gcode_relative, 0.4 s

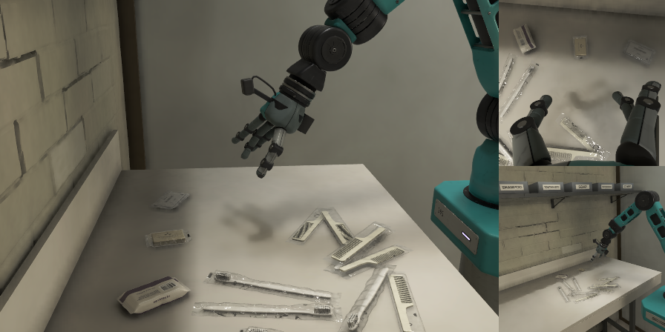R 556 108 134, 53 11 -84, 19 -98 0, 85, tips 0 -51 122, 19 83 111, 0 50 123, -19 86 109. Camera 628 964 416, -7 -94 -32, -100 8 0

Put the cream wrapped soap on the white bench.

M2
